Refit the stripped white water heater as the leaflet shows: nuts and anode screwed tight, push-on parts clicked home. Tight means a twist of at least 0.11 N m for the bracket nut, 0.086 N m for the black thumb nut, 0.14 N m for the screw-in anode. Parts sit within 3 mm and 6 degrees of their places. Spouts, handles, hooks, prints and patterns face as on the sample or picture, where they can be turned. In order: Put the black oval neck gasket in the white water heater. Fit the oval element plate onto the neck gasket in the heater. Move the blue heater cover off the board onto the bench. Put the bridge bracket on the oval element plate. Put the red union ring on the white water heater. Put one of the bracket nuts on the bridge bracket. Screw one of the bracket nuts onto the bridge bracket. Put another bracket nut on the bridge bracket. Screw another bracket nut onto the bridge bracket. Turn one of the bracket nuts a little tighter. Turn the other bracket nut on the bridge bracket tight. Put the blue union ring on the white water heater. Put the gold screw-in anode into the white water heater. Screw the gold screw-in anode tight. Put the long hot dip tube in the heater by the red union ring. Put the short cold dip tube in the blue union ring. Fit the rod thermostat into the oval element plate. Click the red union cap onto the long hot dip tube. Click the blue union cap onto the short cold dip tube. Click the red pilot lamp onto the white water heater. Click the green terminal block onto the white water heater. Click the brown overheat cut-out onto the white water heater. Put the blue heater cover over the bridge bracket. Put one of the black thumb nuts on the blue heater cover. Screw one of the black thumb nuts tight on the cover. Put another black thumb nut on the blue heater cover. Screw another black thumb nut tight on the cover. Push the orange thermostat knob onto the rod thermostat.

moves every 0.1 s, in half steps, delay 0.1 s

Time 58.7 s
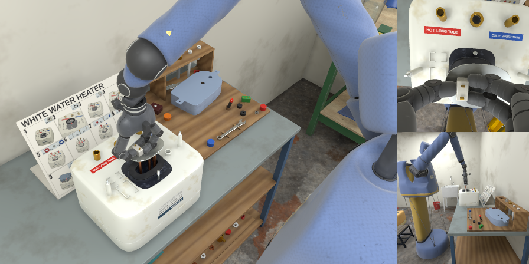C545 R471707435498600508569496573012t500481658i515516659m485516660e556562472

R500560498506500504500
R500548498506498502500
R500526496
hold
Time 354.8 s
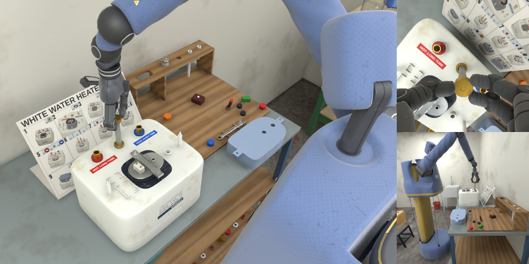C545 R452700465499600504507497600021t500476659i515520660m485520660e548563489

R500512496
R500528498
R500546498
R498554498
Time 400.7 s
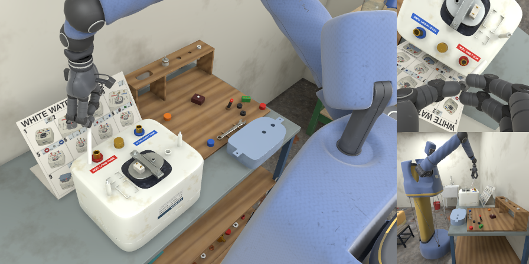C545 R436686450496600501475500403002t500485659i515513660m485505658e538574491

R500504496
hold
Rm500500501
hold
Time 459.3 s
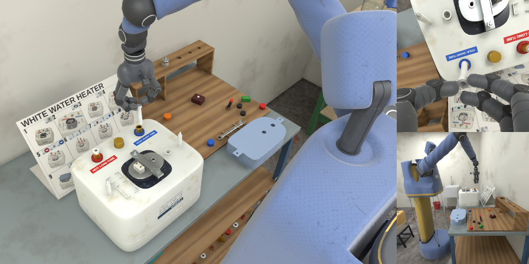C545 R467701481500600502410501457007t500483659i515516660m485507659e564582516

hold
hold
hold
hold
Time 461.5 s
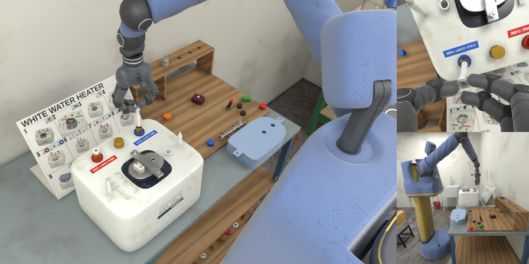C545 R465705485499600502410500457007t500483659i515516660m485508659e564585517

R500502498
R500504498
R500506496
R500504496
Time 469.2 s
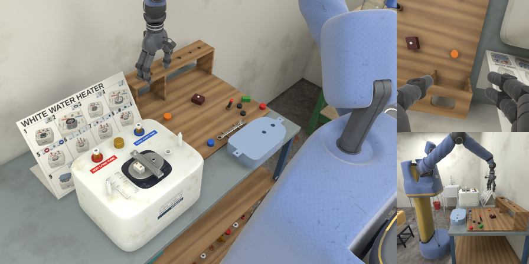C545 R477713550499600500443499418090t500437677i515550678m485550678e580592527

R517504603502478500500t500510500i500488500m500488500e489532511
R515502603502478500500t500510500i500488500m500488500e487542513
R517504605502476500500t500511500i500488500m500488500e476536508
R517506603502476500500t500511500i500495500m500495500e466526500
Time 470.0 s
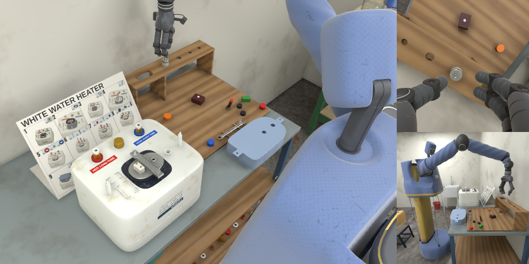C545 R484716595500600499472499404044t500464677i515530678m485529678e573605530

R500514506t500504499i500499500m500499500
R500500498i500499500m500499500
Rt500506499i500498500m500498500
Rt500500501i500499500m500500501
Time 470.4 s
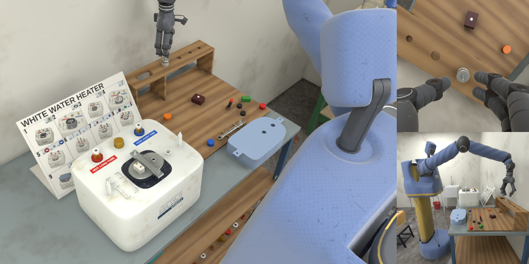C545 R485719597500600499475499403038t500468676i515529678m485528678e572607531

R500500498t500503500i500497500m500497500
R500514498502502500500t500500501i500501500m500501500
R500526498502502502500
R500532498m500502500
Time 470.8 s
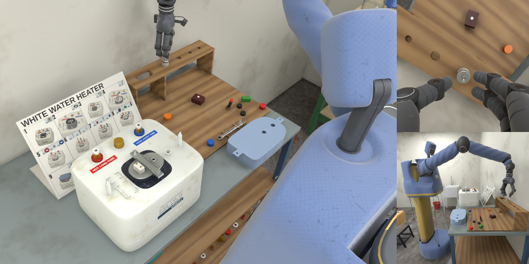C545 R484722597499600500474500403035t500470677i515528678m485527678e572609532

R500530498
R500526496
R500520496
R500510496e492528505
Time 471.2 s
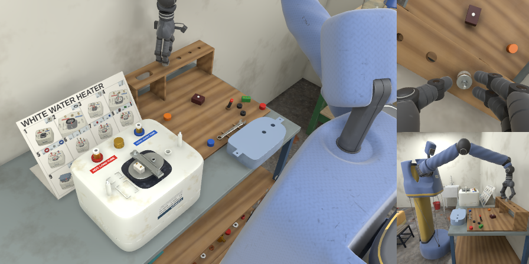C545 R484728597499600500474500403036t500470677i515528678m485528678e572612533

R500502496
hold
Rt500505500i500496500m500496500
Rt500506500m500495500
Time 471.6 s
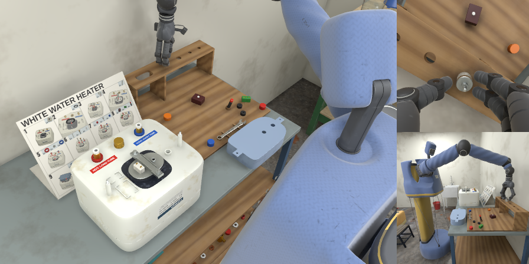C545 R484729597499600500474500403034t500471677i515528678m485528678e573614533

Rt500506499i500496500
Rt500506500i500495500m500495500
Rt500505500m500495500
Rt500502500i500496500m500495500
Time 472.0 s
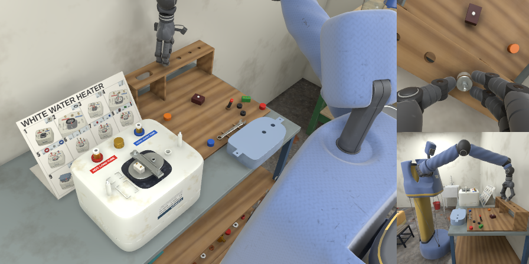C545 R484729597499600501474500403023t500477677i515523678m485523678e573614533

Rt500499500i500495500m500500499
Rt500506498i500497499m500496499
Rt500516494i500491497m500489496
Rt500520492i500489496m500487496
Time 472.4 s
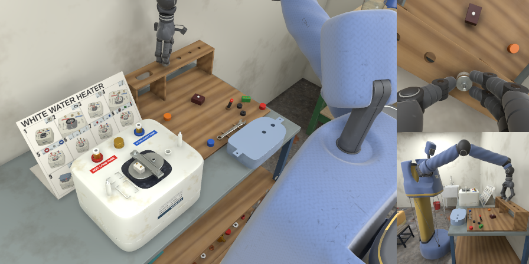C545 R484729597499600501474500403020t500479677i515520678m485521678e573614533

Ri500489496
Rt500517493i500488495m500486495
hold
hold
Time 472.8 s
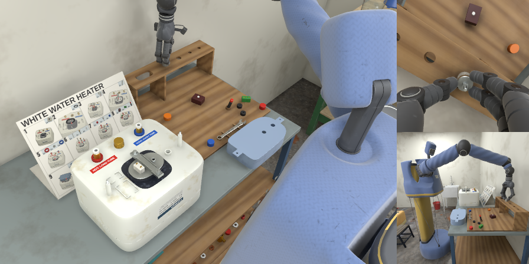C545 R484729597499600500474500403018t500480676i515520678m485521678e573614533

hold
hold
R502494496
hold
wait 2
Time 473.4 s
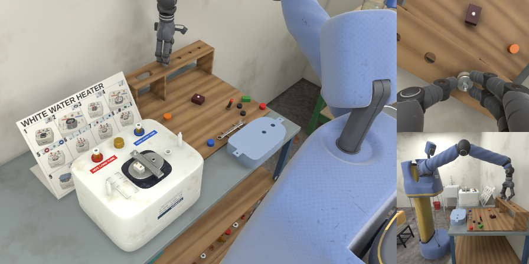C545 R484729597499600501474500403018t500480676i515520678m485521678e573614534

R500492496
R500486496
R500480496
R500476496
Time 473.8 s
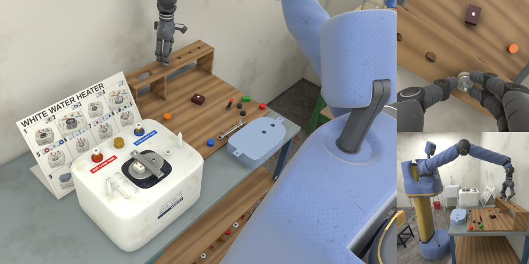C545 R484728597499600501474500403018t500480676i515520678m485521678e573614533

R502472496
R502468496
R500460498
R500452498
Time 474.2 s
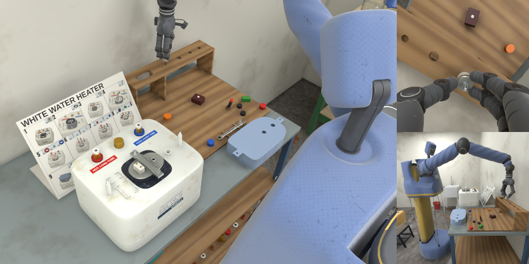C545 R484721597499600501474500403018t500480676i515520678m485521678e573610532

R500442496
R500434496t500518493i500487495m500485495
R500428496t500520491i500485494m500484494
R502430494t500522490i500483493m500482493
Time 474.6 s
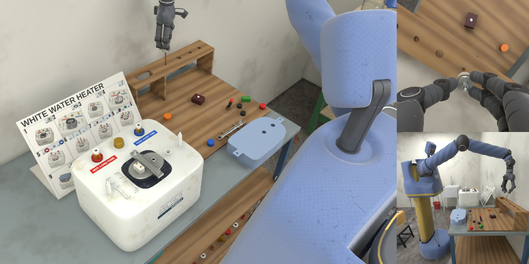C545 R484710597498600501474500403018t500480676i515520677m485521678e573605531

R501434484t500523490i500482493m500481493e487470483
R500438470500496498500
R498452442500486498500
R499466418500476500500
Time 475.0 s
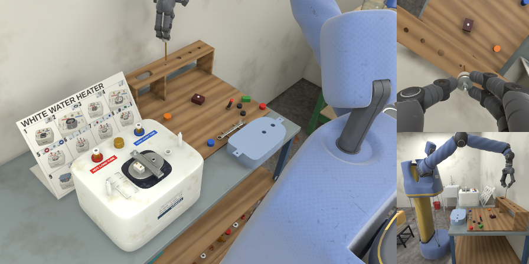C545 R484697593499600501476501403018t500480676i515520677m485521678e574597527

R500478402500472500500t500518493i500487495m500485495
R499484394500470500500i500486495
R497488390500470500500t500521491i500484494m500483494
R497488388498472500500t500523489i500483493m500481493e524476494
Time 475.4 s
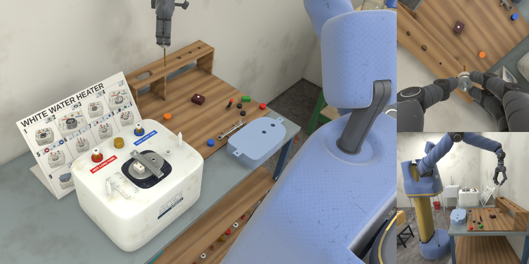C545 R484693572499600502497502400018t500480676i515520677m485521678e584589527

R499490388498472498500
R497488388498470498500t500523490
R497490390498470500500
R499490392498472500500
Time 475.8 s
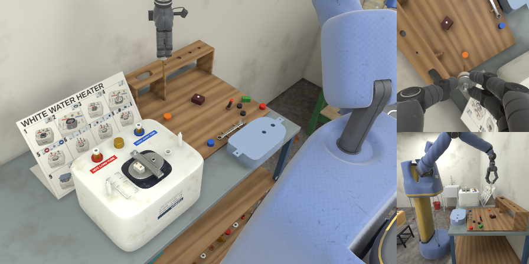C545 R483691549499600502519502402018t500480676i515520677m485521678e589583525

R499488392498472500500e503482490
R497488390498472500500e497480488
R497488388498472500500e493484488
R497490388498472498500e491486489
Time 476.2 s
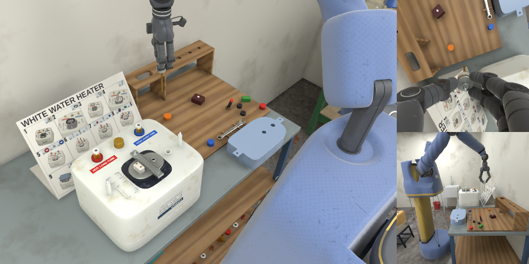C545 R483689523498600502542502409018t500480676i515520677m485521678e591577521

R497490390498470498500e487488489
R497490390498470500500e485486487
R497488390498472500500
R497488390498472500500
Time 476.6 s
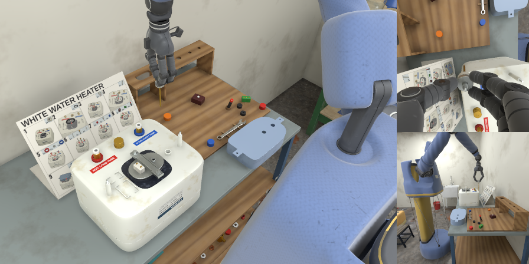C545 R483687502498600501558502419018t500480676i515520677m485521678e589574519

R497488390498470500500
R497490390498470498500e471484480
R497490390498472498500e466482476
R495490388498472500500e466482476
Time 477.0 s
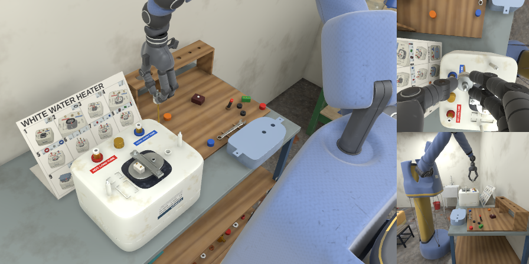C545 R482685479499600501574502433017t500480676i515520677m485521678e583569514

R497490390498472500500
R497488392498472500500
R497492398498472500500
R496498410500476500500
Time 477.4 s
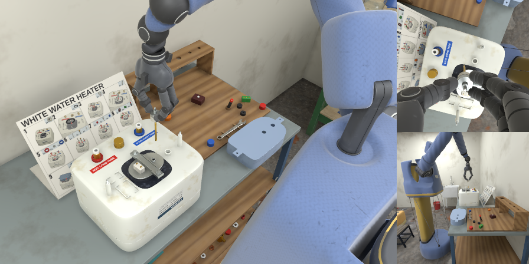C545 R482683456498600501587502450017t500480676i515520677m485521678e575565508

R498512440500486500500
R498522472498494500500t500520491i500484494m500483493e482512501
R499518492t500518493i500486495m500485495
R500506498t500516494i500488496m500487496
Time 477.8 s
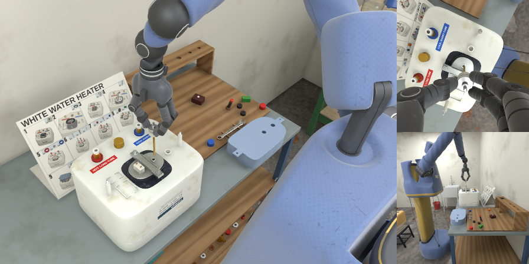C545 R481687446498600501591502459018t500480676i515520677m485521678e568564504

hold
hold
hold
hold
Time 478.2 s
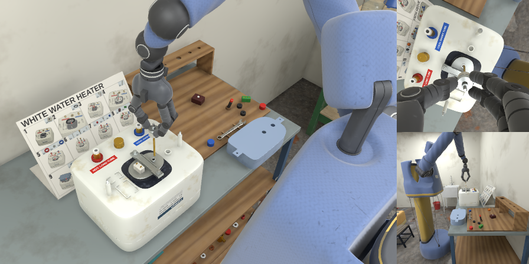C545 R481687446498600500591502459018t500480676i515520677m485521678e568565504

hold
R500500498
hold
hold
hold
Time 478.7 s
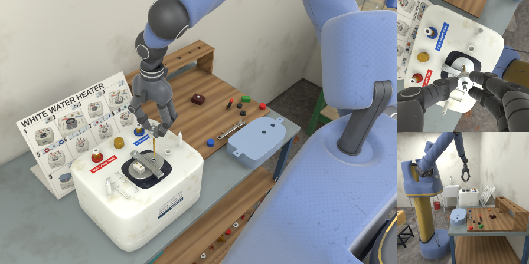C545 R481688446498600500591502459018t500480676i515520677m485521678e568565504

R498498496
R498502496498500500500
R498506496496500500500
R498508496
R498508496
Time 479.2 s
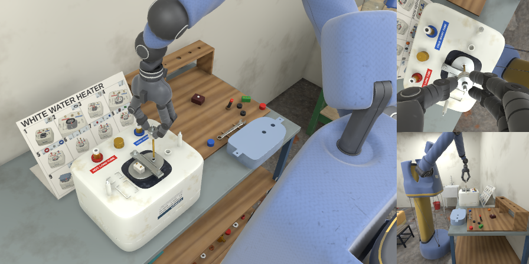C545 R481689446498600498591501459018t500480676i515520677m485521678e568566505

R500508496
R500508496
R500508496
R500508496
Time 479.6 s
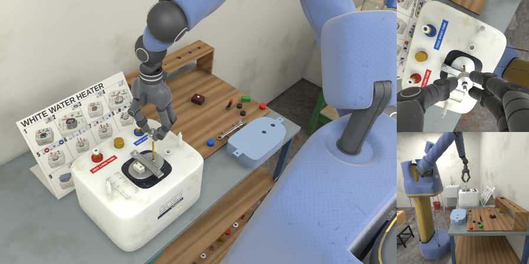C545 R481691446498600498591501459018t500480676i515520677m485521678e567568506

R500506496
R500504496
hold
hold
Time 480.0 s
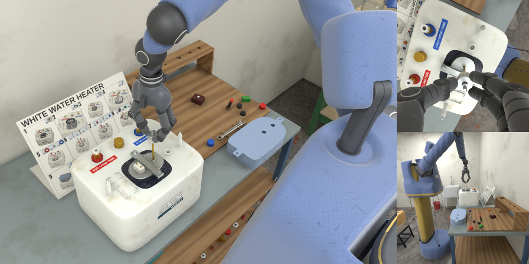C545 R481693446498600498591501459018t500480676i515520677m485521678e566569507

hold
R500512498
R500526498
R500540496e485524511
R498550498e481528511
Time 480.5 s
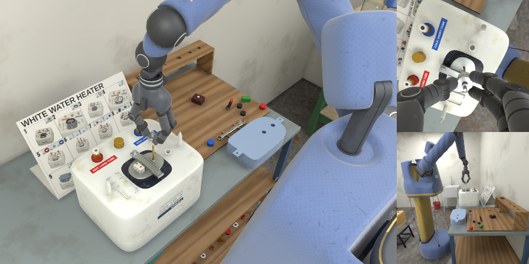C545 R481696446498600498591501459018t500480676i515520677m485521678e565571508

R500554498e479532513
R500552496m500486495e477536516
R500546496t500518493i500486495m500484494e481532513
R500538496t500517493i500487495m500485494e485526511
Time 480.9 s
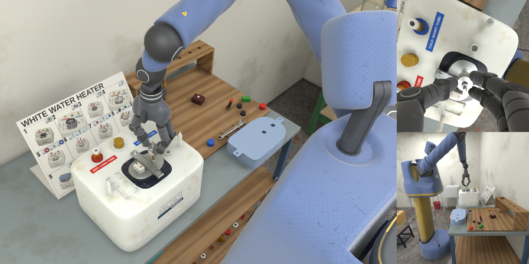C545 R480707446498600498591501459018t500480676i515520677m485521678e559577509

R500520496t500516494i500488496m500486495
hold
R502498498
hold
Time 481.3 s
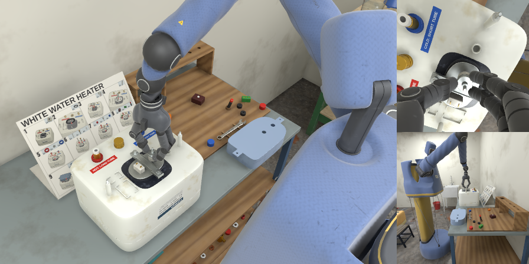C545 R480713446498600498591501459018t500480676i515520677m485521678e557580510

hold
hold
R500500496
R498502496500500502500
R498504496
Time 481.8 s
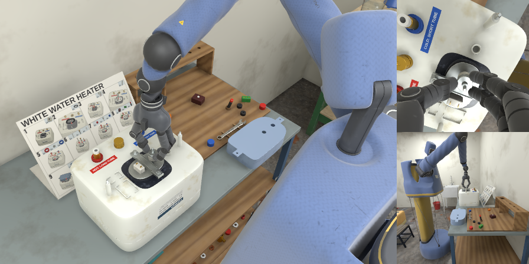C545 R481713446498600498591501459018t500480676i515520677m485521678e557580510

R500506498
R500506496
R500506496
Rt500518493i500486495m500485495
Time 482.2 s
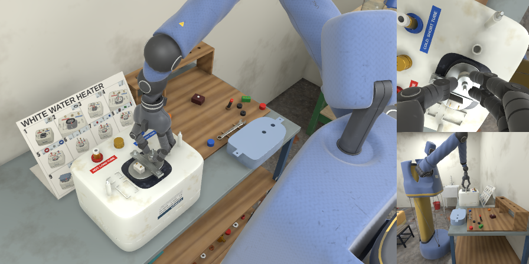C545 R480714446497600498591502459018t500480676i515520677m485521678e557581511

R500498496t500521491i500483494m500483494
Rt500522490m500482493
hold
hold
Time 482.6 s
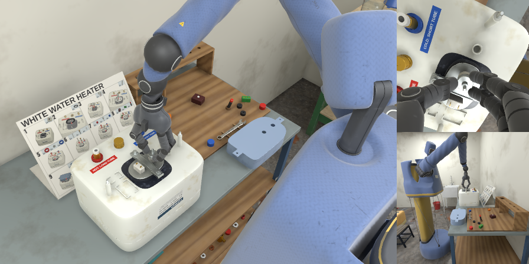C545 R480714446497600498591502459017t500480676i515520677m485520678e557581511

Rt500521491
hold
R500500498t500528486i500477490m500477490
R500506498t500534481i500473487m500472487
R500512496t500535481i500472487
R500514496
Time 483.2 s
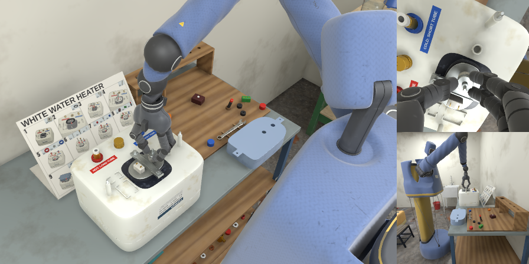C545 R480714446497600498591502459016t500481676i515520677m485520677e557581511

R500518496t500535480i500473488m500472488
R500520496
R500520498t500535481i500473489
hold
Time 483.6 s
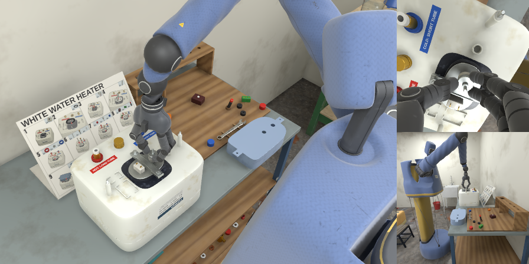C545 R480715446497600498591502459016t500481675i515520677m485520677e556582511

R502520496
hold
hold
hold
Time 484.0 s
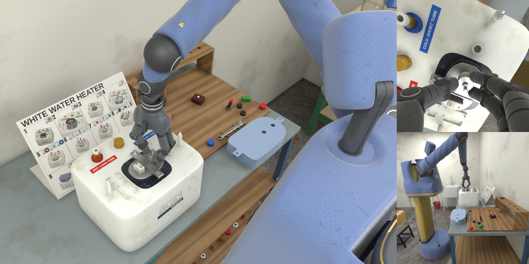C545 R480715446497600498591502459016t500481675i515520677m485520677e556582511

R502524496t500536480i500472488m500471487
R502526498
R500528496t500537479i500471488m500470487
R500530496
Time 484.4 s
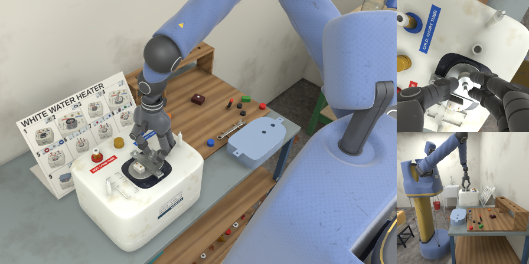C545 R480715446497600498591502459016t500482675i515520676m485520677e556582512

R502532496
R502528498500500500500
hold
hold
